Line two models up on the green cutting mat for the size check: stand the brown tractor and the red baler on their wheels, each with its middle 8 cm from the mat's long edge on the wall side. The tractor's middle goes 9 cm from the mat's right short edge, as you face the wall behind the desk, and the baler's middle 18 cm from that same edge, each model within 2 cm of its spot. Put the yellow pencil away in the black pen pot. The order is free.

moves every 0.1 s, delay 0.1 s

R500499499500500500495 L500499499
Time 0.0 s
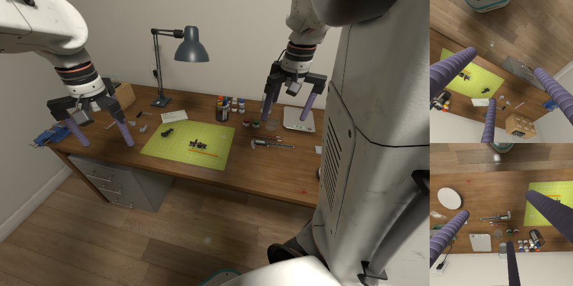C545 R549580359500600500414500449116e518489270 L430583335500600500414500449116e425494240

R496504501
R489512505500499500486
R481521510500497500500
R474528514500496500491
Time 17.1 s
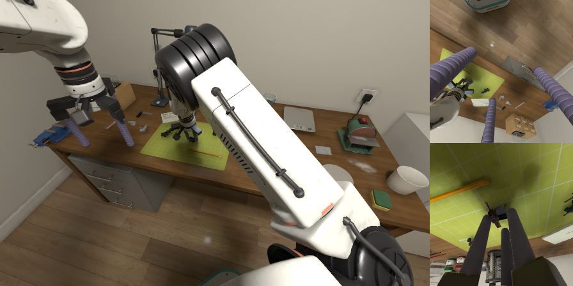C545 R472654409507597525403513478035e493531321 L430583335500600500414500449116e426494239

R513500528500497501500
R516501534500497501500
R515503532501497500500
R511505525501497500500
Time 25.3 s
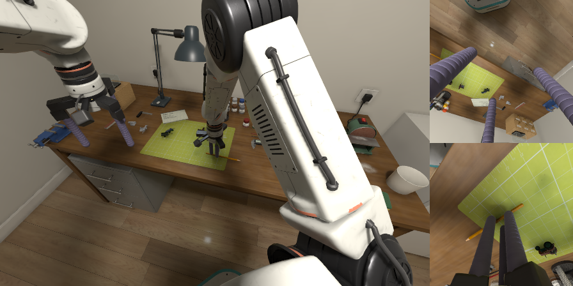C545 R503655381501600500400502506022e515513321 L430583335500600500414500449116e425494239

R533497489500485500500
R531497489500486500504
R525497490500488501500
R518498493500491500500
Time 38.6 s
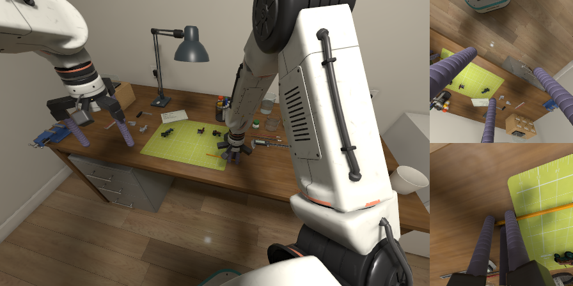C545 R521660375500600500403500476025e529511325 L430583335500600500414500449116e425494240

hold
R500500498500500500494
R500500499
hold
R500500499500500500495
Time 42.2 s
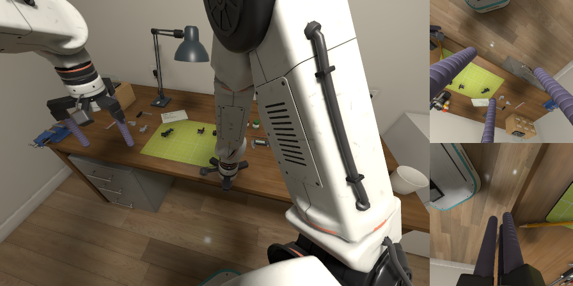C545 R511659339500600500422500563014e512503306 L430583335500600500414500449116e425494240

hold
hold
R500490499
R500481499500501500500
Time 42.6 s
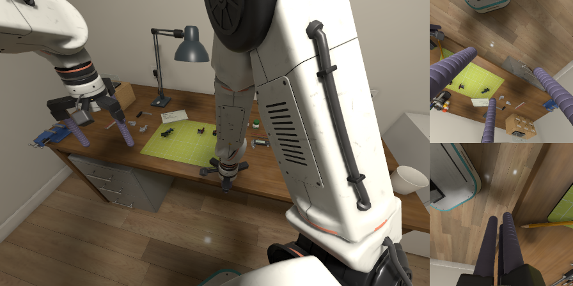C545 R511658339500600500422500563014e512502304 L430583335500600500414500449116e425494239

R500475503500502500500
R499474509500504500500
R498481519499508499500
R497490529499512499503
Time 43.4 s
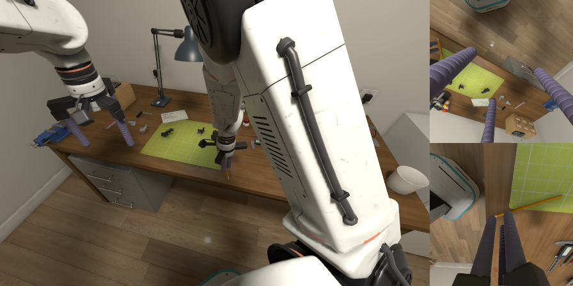C545 R509647361501600498445502584019e504505302 L430583335500600500414500449116e425494240

R497499540500517499500e498516525
R497500539500516499500e502517526
R497500539500516500500
R497499537500516500503
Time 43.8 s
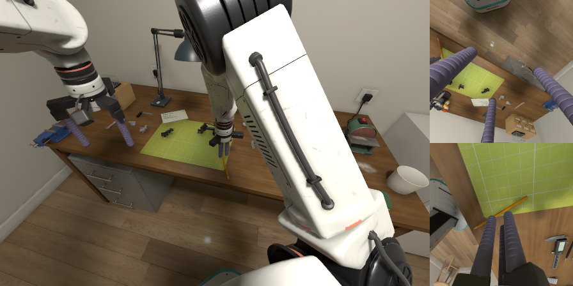C545 R508647379501600496468504595019e504512313 L430583335500600500414500449116e425494239

R497499530500513500500
R498500522501509500500
R499499511501505500500
hold
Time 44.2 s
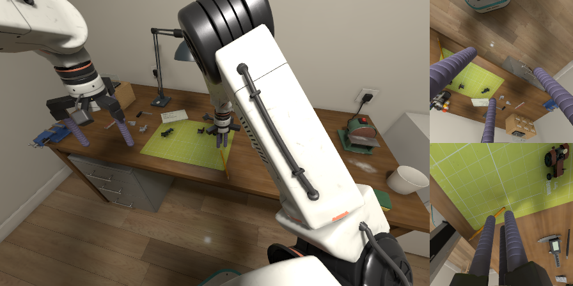C545 R507648389500600496482504598022e503517318 L430583335500600500414500449116e426494239

hold
R500499499
hold
hold
hold
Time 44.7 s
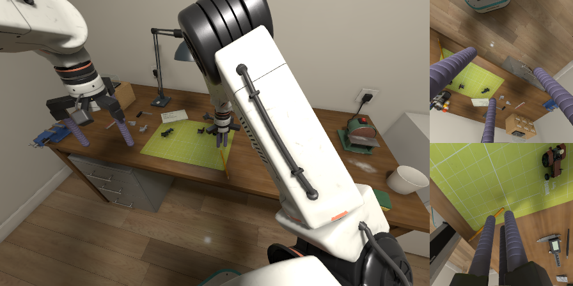C545 R507648389500600496483504598022e503518318 L430583335500600500414500449116e426494239

hold
R500506498
R500515498
R500521498
R500521499501500499500
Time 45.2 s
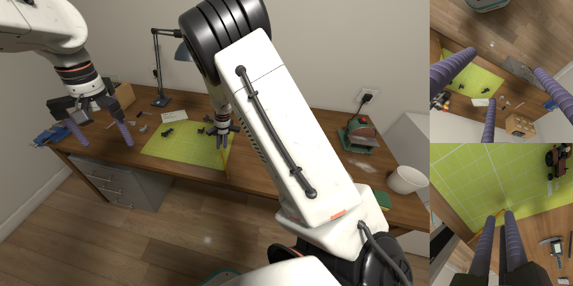C545 R507652389500600496483504598022e503521321 L430583335500600500414500449116e425494239

R500516499
R500510498
hold
hold
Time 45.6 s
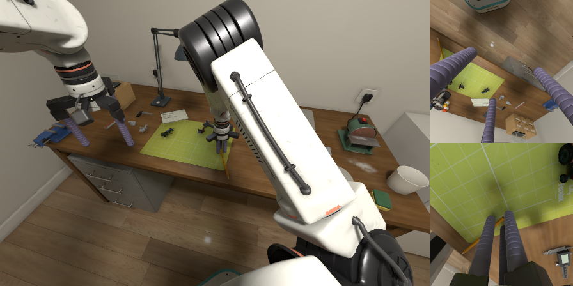C545 R507659389501600497483503598022e502523323 L430583335500600500414500449116e426494239

hold
R500499499500500500489
R500498498
R501498495
R501498492
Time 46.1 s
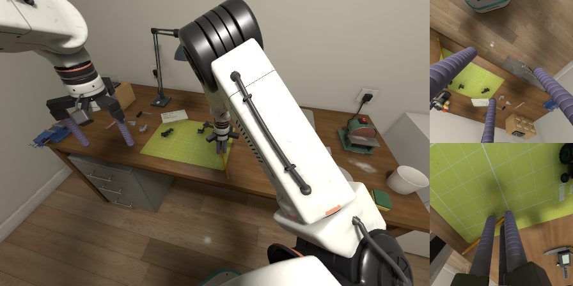C545 R507658388501600497483503598011e502523322 L430583335500600500414500449116e426494239

R501498491
R502499490
R502499491
R502499491
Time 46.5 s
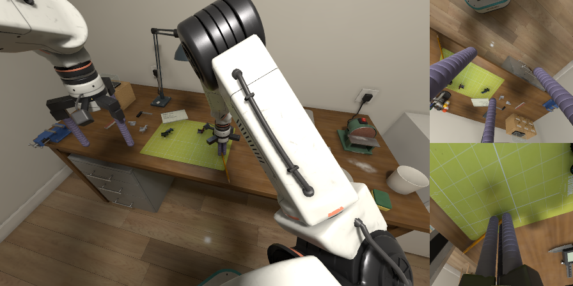C545 R508658384501600497483503598011e502521320 L430583335500600500414500449116e426494239

R501499490
R501499490
R502499490
R502499491
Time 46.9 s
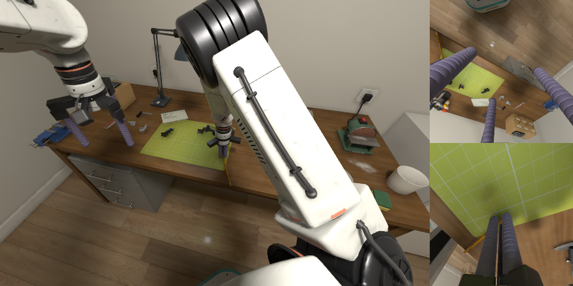C545 R508658381501600497483503598011e502519319 L430583335500600500414500449116e426494239

R501499494
hold
hold
R500499496
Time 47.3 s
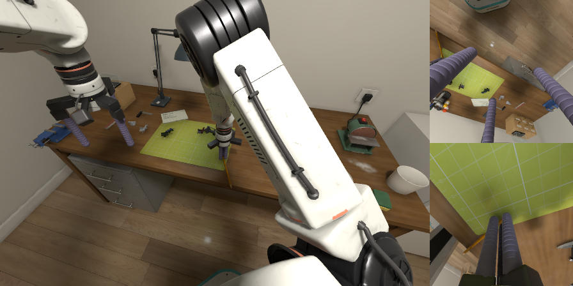C545 R509658379501600497483503598011e502519318 L430583335500600500414500449116e426494239

R501499493
R502499492
R502499491e497500499
R501499491e497500498
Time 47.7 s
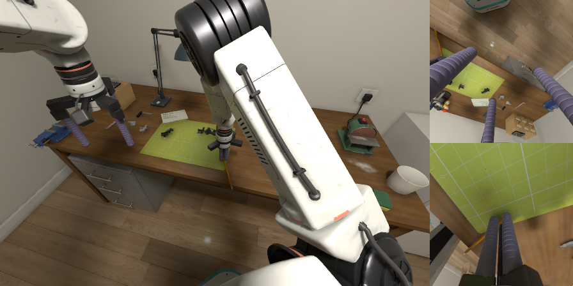C545 R509659377501600497483503598011e502518317 L430583335500600500414500449116e426494239

R501499492e499500498
R501499492e499500499
R502499492e499499499
R502499491e500499499
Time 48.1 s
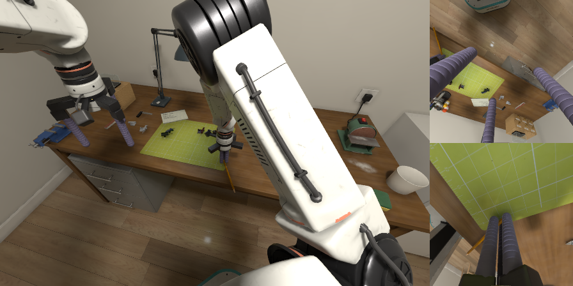C545 R510659373501600497483503598011e502516316 L430583335500600500414500449116e426494239

R501499491e500500498
R501499492e499499498
R501499492e499500499
R501499494e499500500
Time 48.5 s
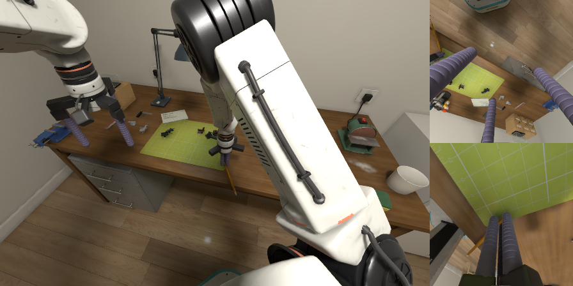C545 R510659370501600497483503598011e502515314 L430583335500600500414500449116e426494239

R500498497500499500503e499501501
R500495498e499500499
R501493495500498500504e500497496
R502492487500494500500e503492492
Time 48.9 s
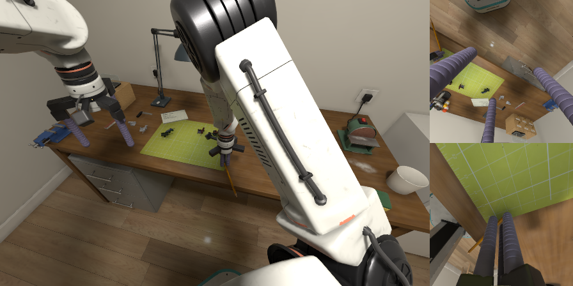C545 R511657369501600497481503598017e502514313 L430583335500600500414500449116e425494239

R503492478501490501500e505488489
R505494471501487501500e508486488
R505496467501485500505
R505497466501485500500
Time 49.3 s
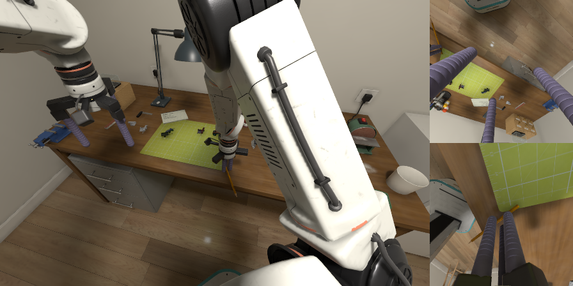C545 R512655357501600499463501593022e506507307 L430583335500600500414500449116e425494240

R505497465500485501500
R506497465500485501500
R506497467501486500503
R504498473501488500500
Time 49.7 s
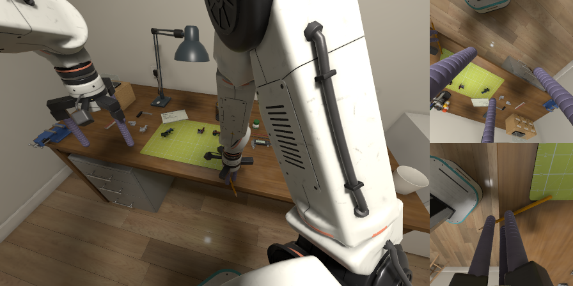C545 R515654342500600500443500582025e513500302 L430583335500600500414500449116e425494240

R502498480500491500500
R502499489
hold
R500499499
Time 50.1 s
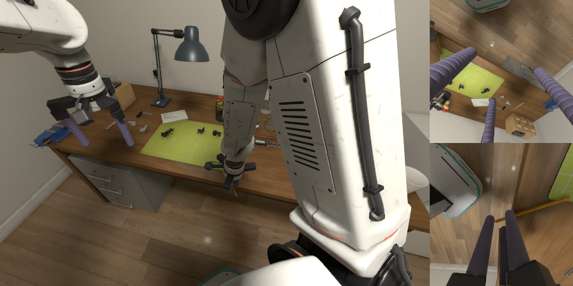C545 R515654337500600501436500577025e515498300 L430583335500600500414500449116e425494240

hold
R500500499500499500500
R504503499500497500500
R507506500500495500500
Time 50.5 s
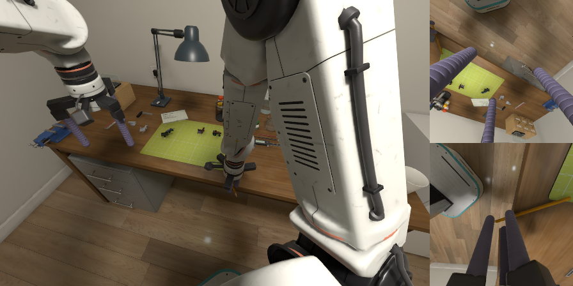C545 R516654337500600500435500576025e516499302 L430583335500600500414500449116e425494240

R506509500499496501500
R504510500500497500500
R502511499
R500510499
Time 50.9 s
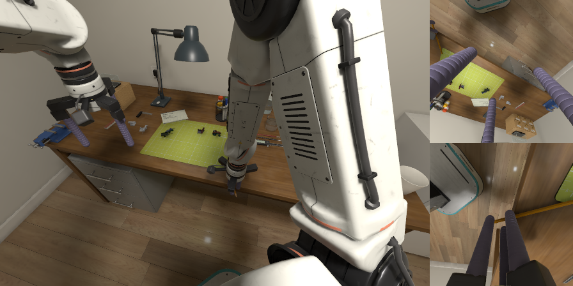C545 R518659337500600500431500572025e518501308 L430583335500600500414500449116e425494240

R500508499500500500500
R500506499
R500504499
hold
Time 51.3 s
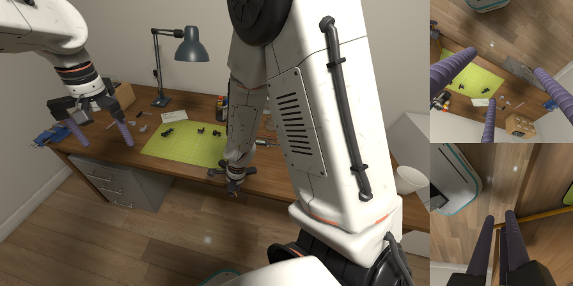C545 R518662337500600500431500572025e518504312 L430583335500600500414500449116e425494240

hold
R500498499500500500491
hold
hold
